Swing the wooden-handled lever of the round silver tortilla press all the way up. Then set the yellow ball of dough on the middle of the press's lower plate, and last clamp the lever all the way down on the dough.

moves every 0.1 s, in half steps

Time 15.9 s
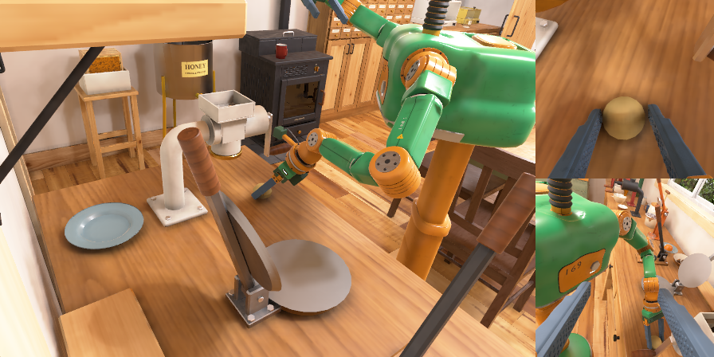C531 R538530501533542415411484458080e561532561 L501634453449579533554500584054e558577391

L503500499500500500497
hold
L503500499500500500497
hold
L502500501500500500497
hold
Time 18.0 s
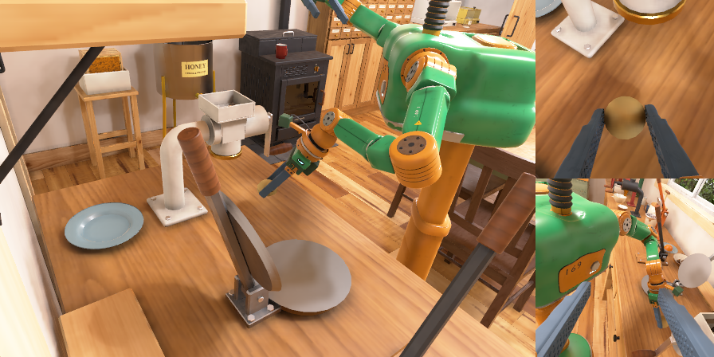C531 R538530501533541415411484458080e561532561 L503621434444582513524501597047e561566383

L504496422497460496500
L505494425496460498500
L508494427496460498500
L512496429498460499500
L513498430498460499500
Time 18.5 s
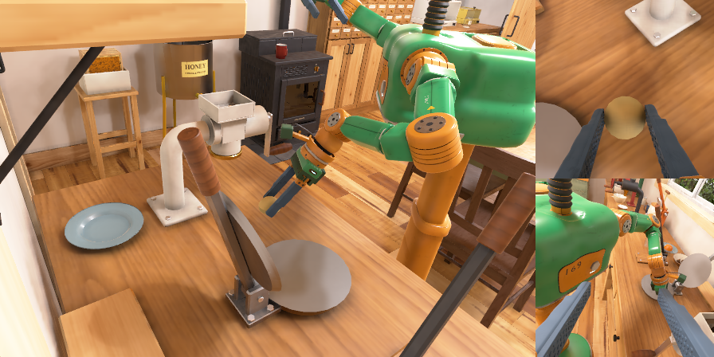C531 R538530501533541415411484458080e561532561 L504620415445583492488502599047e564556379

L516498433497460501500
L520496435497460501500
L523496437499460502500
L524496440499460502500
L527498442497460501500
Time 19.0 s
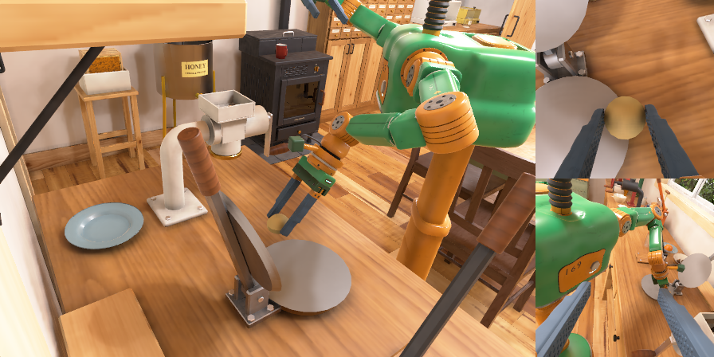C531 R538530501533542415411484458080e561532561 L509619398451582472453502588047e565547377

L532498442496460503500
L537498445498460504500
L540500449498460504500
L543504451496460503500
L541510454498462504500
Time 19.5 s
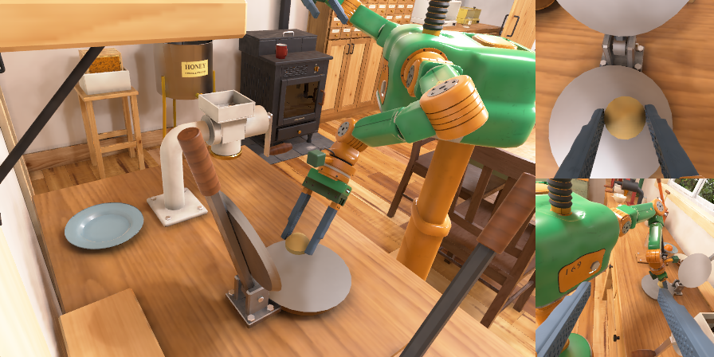C531 R538530501533542415411484458080e561532561 L519619384462580454425501566047e566542377

L528524465499470502500
L516538479502478501500
L508540490502486501500
L502532496500492500500
L502516501
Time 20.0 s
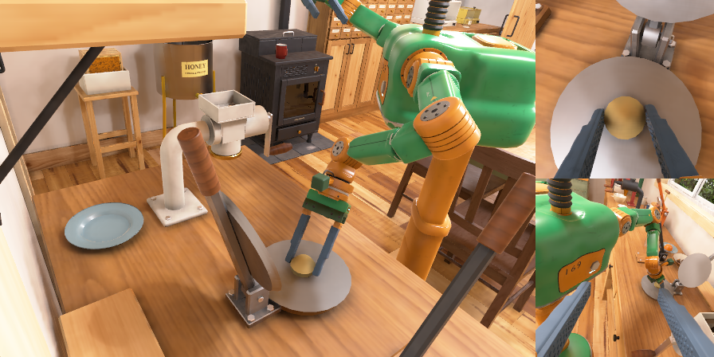C531 R538530501533542415411484458080e561532561 L521628379468580449415500553047e566549377

hold
hold
hold
L502502501503500499525
hold
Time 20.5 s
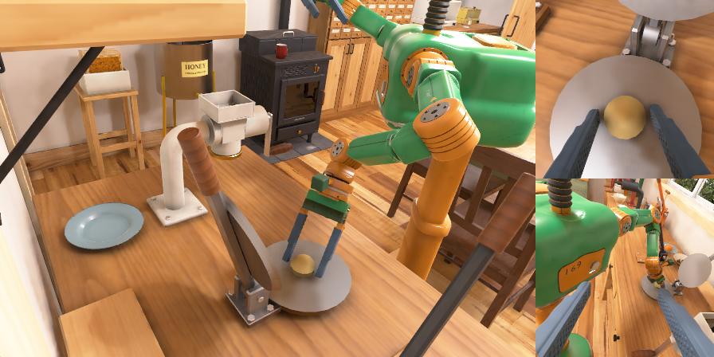C531 R538530501533542415411484458080e561532561 L521628379468580450415500553070e566550377

L502500501500500500500
hold
L503492504
L506460510501500498500
L505426516
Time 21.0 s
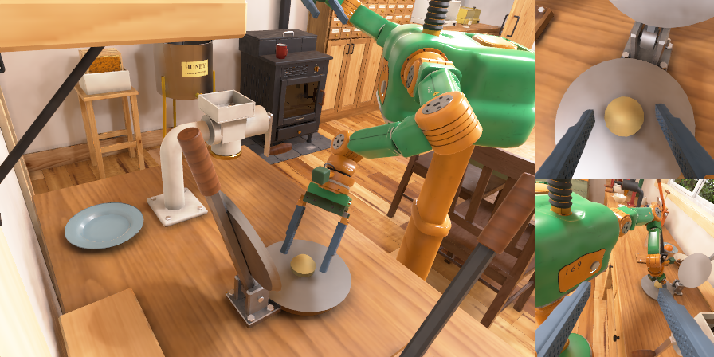C531 R538530500533542415411484458080e561532561 L522623381469581450415501553072e566547377

L484412500497506501500
L462412477494512503500e515428506
L450414463492514507500
L444412456492516511500
L446412457491516513500
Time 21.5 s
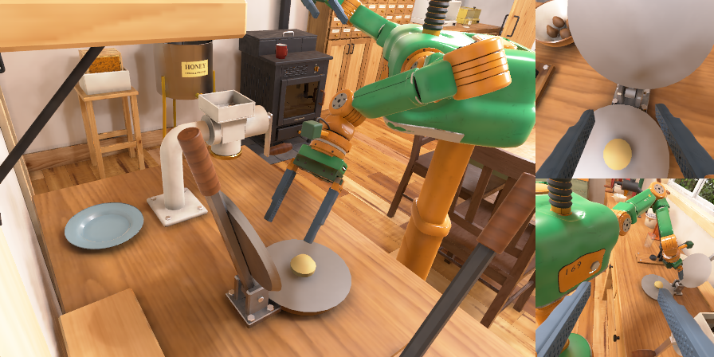C531 R538530501533541415411484458080e561532561 L509599373459576450422499563072e570528379

L448408458488516514500
L453408461487514511500
L455404462487514511500
L453404465488512514500e512472516
L455402466486510513500
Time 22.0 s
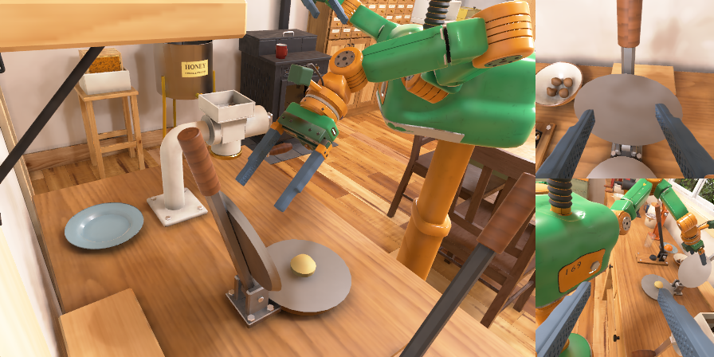C531 R538530501533542415411484458080e561532561 L496573362445566449431498572072e576517384

L456402469485510510500
L455404470487508511500
L451404469486508513500
L450410466487508511500
L447440464491508509500
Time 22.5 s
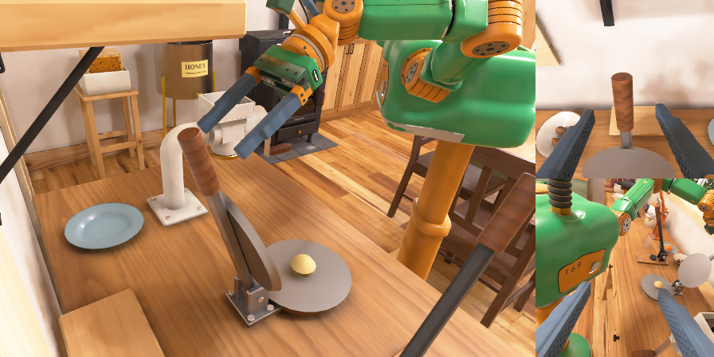C531 R538530501533542415411484458080e561532561 L482549353436555447437501577072e573514386

L445476463493510508500
L456506464497508505500
L472524471501504503500
L488520484
hold
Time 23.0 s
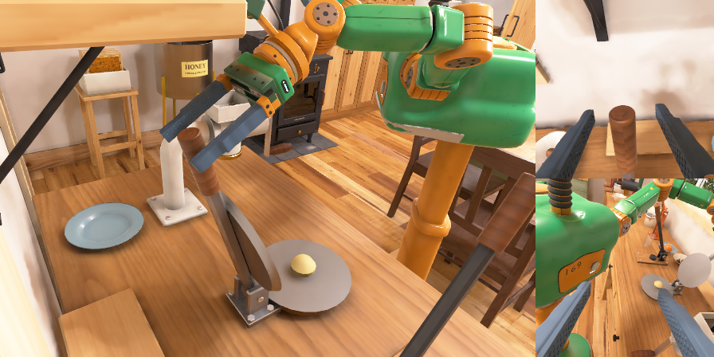C531 R537530500533542415411485458080e561532561 L473551346432553449441501580072e565519385

hold
hold
hold
hold
L504502500
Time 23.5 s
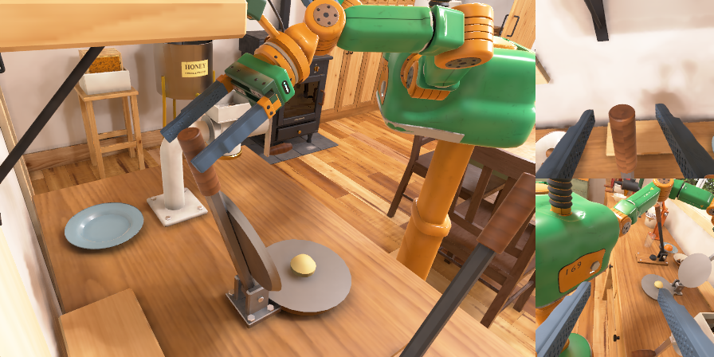C531 R538530501533542415411484458080e561532561 L473551346432553449440501580072e565519385

hold
hold
hold
L505498503500500500460
L504500502500500500460
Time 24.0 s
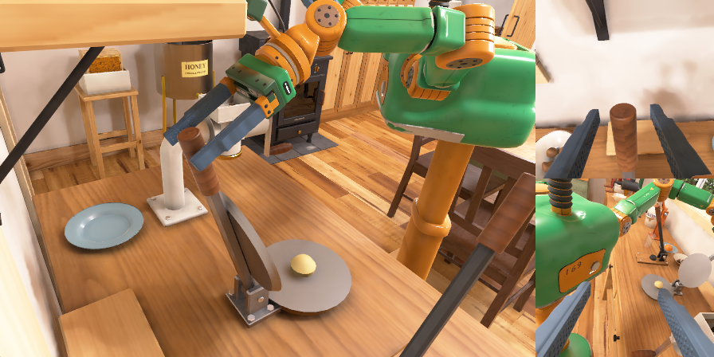C531 R538530501533542415411484458080e561532561 L473551346432553449440501580049e565519385

L504500502500500500465
hold
hold
R503500504
L519494515504502497496
L549486536508502489500e534478505
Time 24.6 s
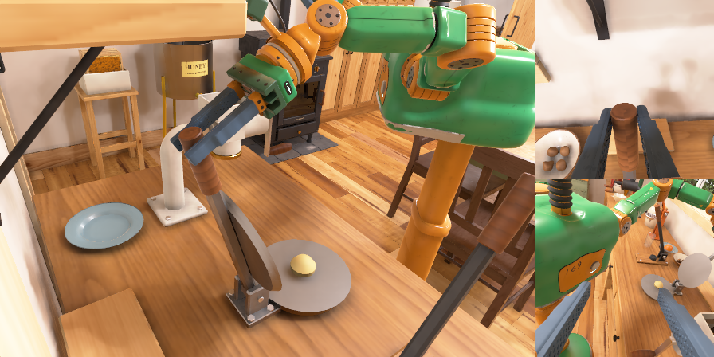C531 R537530500533542415411485458080e561532561 L475551346432554450441501581028e566519384

L575482555514500483500
L591484564517498477500
L594492565519500478500
L594500565519500478500
L594508565518500476500
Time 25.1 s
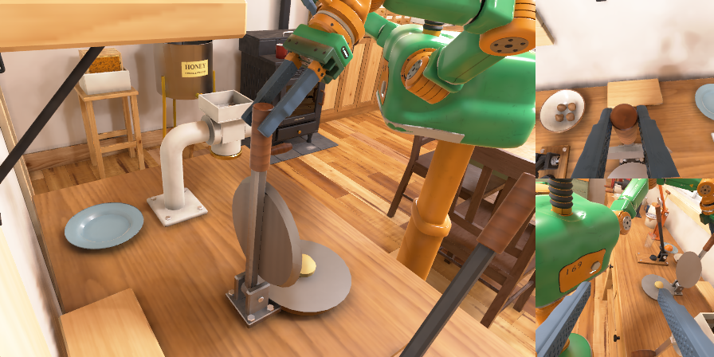C531 R538530501533542415411485458080e561532561 L496548362443571459442501581028e582513387

L592516564520500477500e542502503
L595522564520500477500e538516493
L593530563521500475500e529526489
L593536560520500472500e524522493
L591544559521502470500e518522492
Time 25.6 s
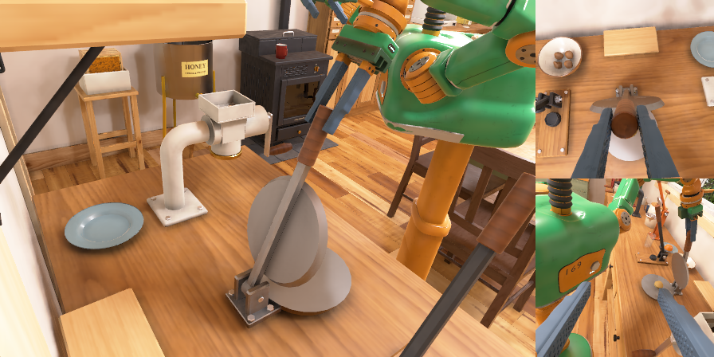C531 R537530501533542415411485458080e561532561 L520554379458586470442500581028e593517387

L591552559523502467500e513524489
L588558555523500467500e509520491
L580560549523500467507
L577564547524500465506
L571566541522500464500
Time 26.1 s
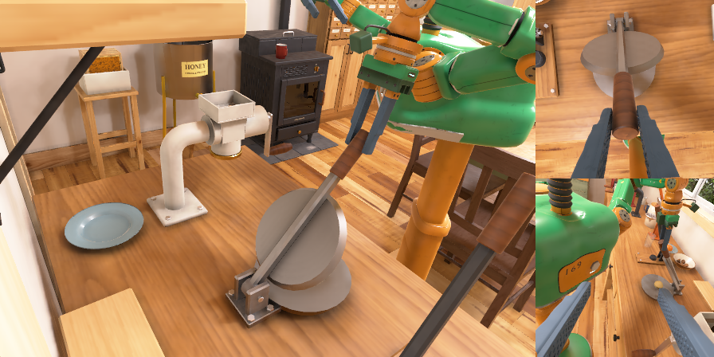C531 R537530501533541415411484458080e561532561 L540570394483598489442499582028e599522385

L566566538522500464500
L560568535521500466500
L559572535521500466500
L557578534520500468500
L552582531518500471500
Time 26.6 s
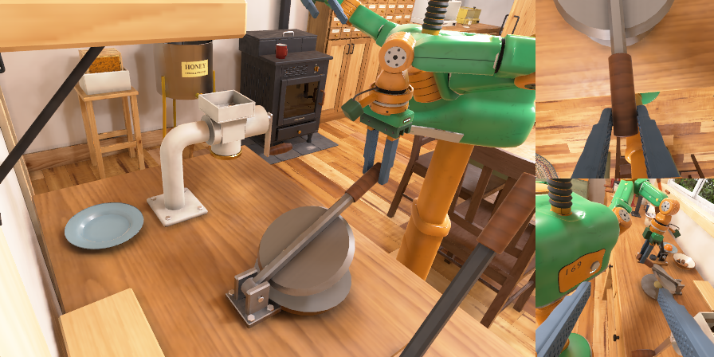C531 R537530501533542415411485458080e561532561 L554591404511599509442499582028e597525383

L546580528516500475500
L539568521512500479500
L530552516508500486500
L525540513506500489500
L519526511504500493500
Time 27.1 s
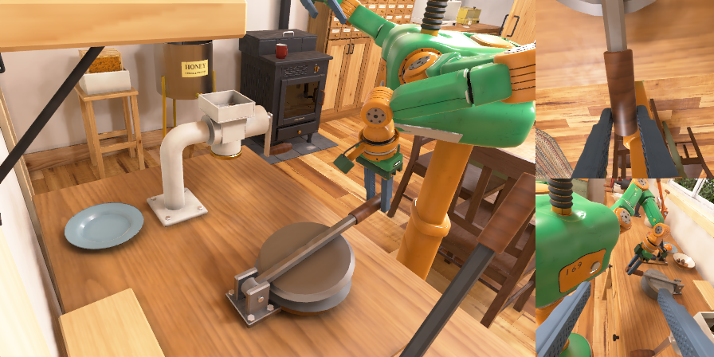C531 R537530500533542415411485458080e561532562 L561608408527594519443500582028e588528379

L517514507
hold
L511506504500500496500
hold
hold
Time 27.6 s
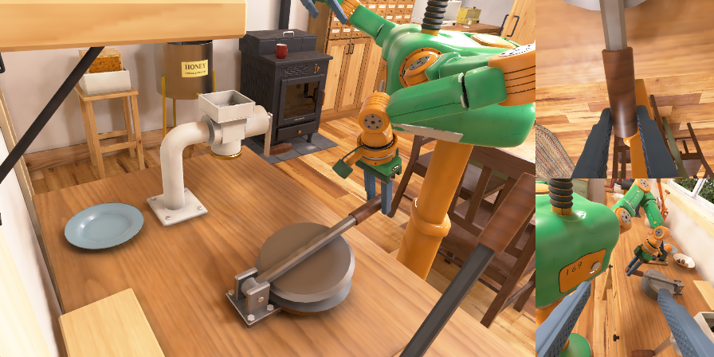C531 R537530501533542415411485458080e561532562 L562609409529594520443500582028e587529379

L511506504500500500516
hold
hold
hold
L493476496499500502500
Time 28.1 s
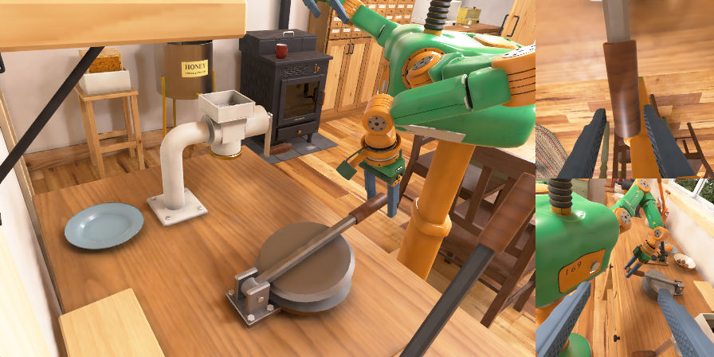C531 R538530501533542415411484458080e561532561 L564610409529594520443500582044e587529379

L484436491495500504500
L489432492495500504500
L499466497
hold
L503500499
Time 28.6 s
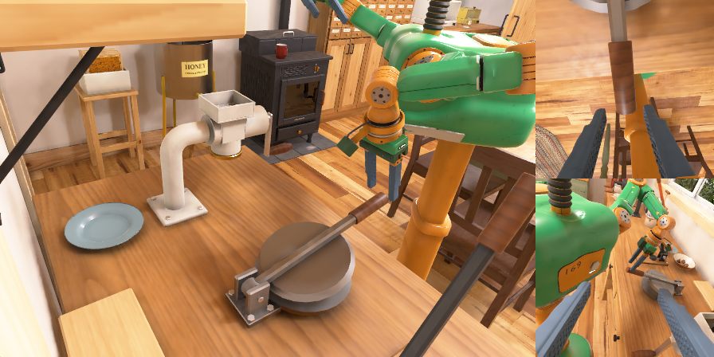C531 R538530501533542415411484458080e561532561 L561599408526595518443500582044e591526381

hold
hold
hold
hold
L502498501
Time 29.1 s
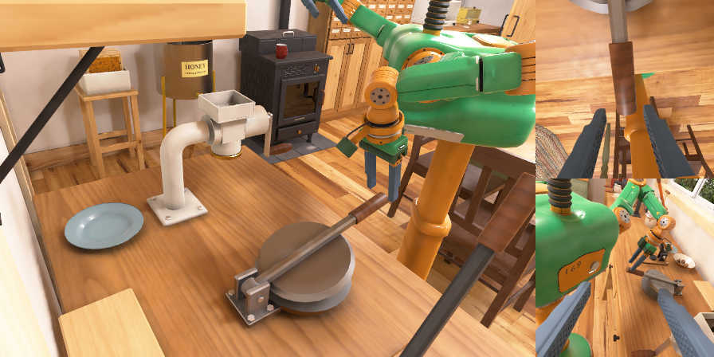C531 R538530501533542415411484458080e561532561 L561599407526595518443500582044e591526381

hold
hold
hold
L502500501500500500460
L504500502500500500460
L504500502499500502469
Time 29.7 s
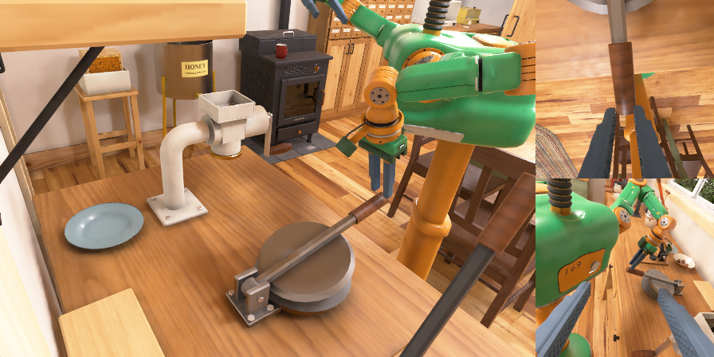C531 R538530501533542415411484458080e561532561 L560599407526595518443500582010e590526381

hold
hold
hold
L502506501
L504516505
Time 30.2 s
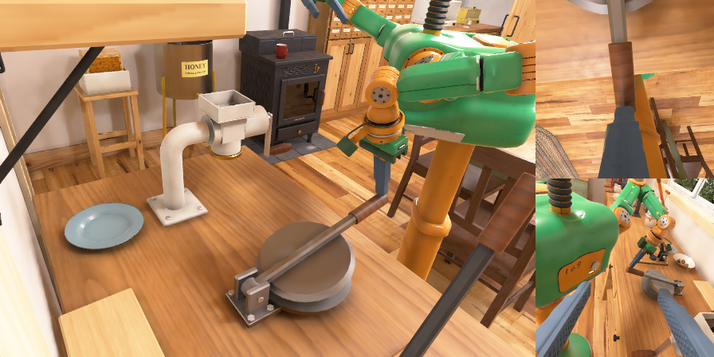C531 R538530501533542415411484458080e561532561 L560600407526595518443500582000e591526381

L505520507
L508518507
L508516507
hold
L506512506
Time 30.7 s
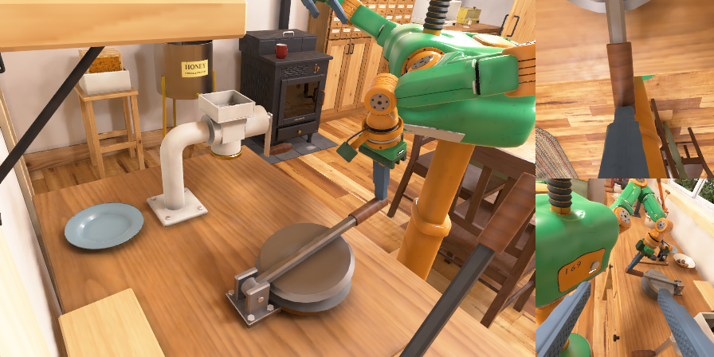C531 R538530501533542415411484458080e561532561 L561602408525595517443501582000e590526380

hold
L506512506
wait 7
L508516507
L510518508
hold
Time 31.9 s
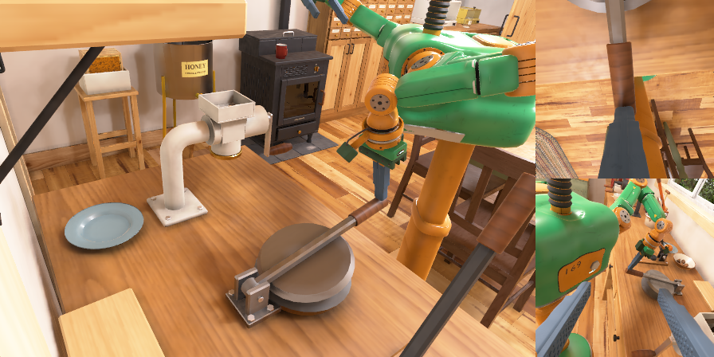C531 R538530501533542415411484458080e561532561 L561603408525595517443501582000e590526380

L502500501500500500510
L502500501500500500505
hold
hold
hold
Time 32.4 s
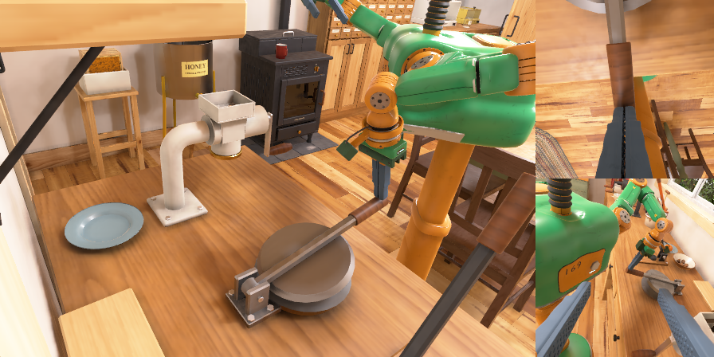C531 R538530501533542415411484458080e561532561 L561602408525595517443501582001e590526381

L507514504503500499500
L508520507504500497500
L508520507
hold
hold
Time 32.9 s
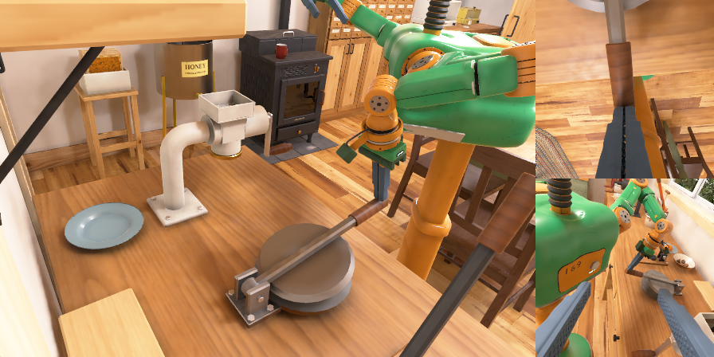C531 R538530501533542415411484458080e561532561 L561603408526595518443500582001e590526380

L502500501500500500500
hold
hold
hold
hold
